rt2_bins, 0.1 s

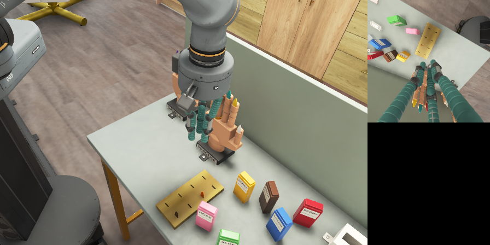R 631 -97 216, 1 -1 -100, -90 -43 -1, 18. Base. Camera 625 -529 682, -5 70 -71, 99 11 4

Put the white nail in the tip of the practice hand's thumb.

0 124 126 128 129 129 128 145 128 128 128
